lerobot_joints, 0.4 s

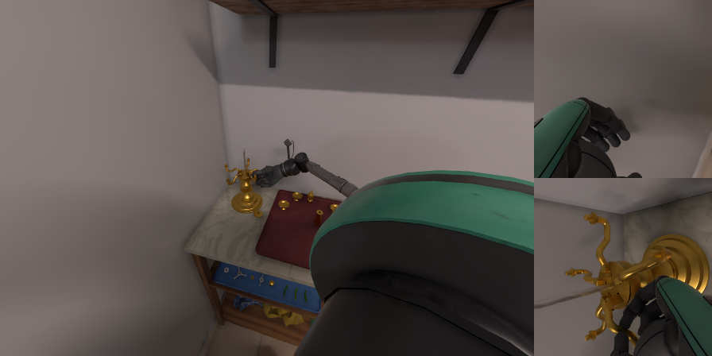R joints 14 58 -5 66 118 -58 58, 536 -447 189, 44 90 0, 56 -27 -78, 0, tips 18 36 106, 19 54 108, 7 45 62, -10 42 56, -22 42 51. L joints -41 12 0 132 3 -55 6, 268 230 -13, -3 4 -100, -100 5 3, 39, tips 15 -20 124, 21 -74 125, 4 -74 126, -12 -75 122, -28 -76 109. Torso joints 377. Base. Head -46 34. Camera 71 -64 603, 57 -59 -57, -72 -70 1
{"right_j1.pos": 13.5, "right_j2.pos": 58.1, "right_j3.pos": -5.2, "right_j4.pos": 66.4, "right_j5.pos": 117.7, "right_j6.pos": -58.3, "right_j7.pos": 58.0, "right_grip.pos": 0, "right_thumb_x.pos": 18.1, "right_thumb_y.pos": 35.8, "right_thumb_z.pos": 106.2, "right_index_x.pos": 19.0, "right_index_y.pos": 54.4, "right_index_z.pos": 108.2, "right_middle_x.pos": 6.8, "right_middle_y.pos": 45.3, "right_middle_z.pos": 62.3, "right_ring_x.pos": -9.9, "right_ring_y.pos": 42.4, "right_ring_z.pos": 55.9, "right_little_x.pos": -21.7, "right_little_y.pos": 41.8, "right_little_z.pos": 51.0, "left_j1.pos": -41.2, "left_j2.pos": 11.7, "left_j3.pos": 0.2, "left_j4.pos": 132.1, "left_j5.pos": 2.9, "left_j6.pos": -54.5, "left_j7.pos": 6.2, "left_grip.pos": 41, "left_thumb_x.pos": 14.7, "left_thumb_y.pos": -19.7, "left_thumb_z.pos": 124.3, "left_index_x.pos": 21.0, "left_index_y.pos": -73.6, "left_index_z.pos": 125.4, "left_middle_x.pos": 4.1, "left_middle_y.pos": -73.6, "left_middle_z.pos": 125.5, "left_ring_x.pos": -12.4, "left_ring_y.pos": -74.6, "left_ring_z.pos": 121.7, "left_little_x.pos": -27.6, "left_little_y.pos": -76.5, "left_little_z.pos": 109.2, "t1.pos": 376.6, "forward.pos": 0.0, "left.pos": 0.0, "turn_left.pos": 0.0, "pan.pos": -45.8, "tilt.pos": 34.1}

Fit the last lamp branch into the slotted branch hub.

{"right_j1.pos": 13.5, "right_j2.pos": 57.6, "right_j3.pos": -5.3, "right_j4.pos": 65.9, "right_j5.pos": 117.5, "right_j6.pos": -58.3, "right_j7.pos": 57.3, "right_grip.pos": 1, "right_thumb_x.pos": 18.8, "right_thumb_y.pos": 40.9, "right_thumb_z.pos": 103.4, "right_index_x.pos": 20.6, "right_index_y.pos": 48.5, "right_index_z.pos": 104.4, "right_middle_x.pos": 6.8, "right_middle_y.pos": 45.3, "right_middle_z.pos": 62.2, "right_ring_x.pos": -10.0, "right_ring_y.pos": 42.6, "right_ring_z.pos": 55.6, "right_little_x.pos": -21.0, "right_little_y.pos": 40.9, "right_little_z.pos": 51.6, "left_j1.pos": -41.2, "left_j2.pos": 11.7, "left_j3.pos": 0.3, "left_j4.pos": 132.1, "left_j5.pos": 2.9, "left_j6.pos": -54.5, "left_j7.pos": 6.2, "left_grip.pos": 41, "left_thumb_x.pos": 14.8, "left_thumb_y.pos": -19.3, "left_thumb_z.pos": 124.5, "left_index_x.pos": 20.9, "left_index_y.pos": -73.8, "left_index_z.pos": 125.5, "left_middle_x.pos": 4.1, "left_middle_y.pos": -73.7, "left_middle_z.pos": 125.2, "left_ring_x.pos": -12.5, "left_ring_y.pos": -75.0, "left_ring_z.pos": 121.7, "left_little_x.pos": -27.5, "left_little_y.pos": -76.6, "left_little_z.pos": 109.1, "t1.pos": 376.7, "forward.pos": 0.0, "left.pos": 0.0, "turn_left.pos": 0.0, "pan.pos": -45.7, "tilt.pos": 34.1}
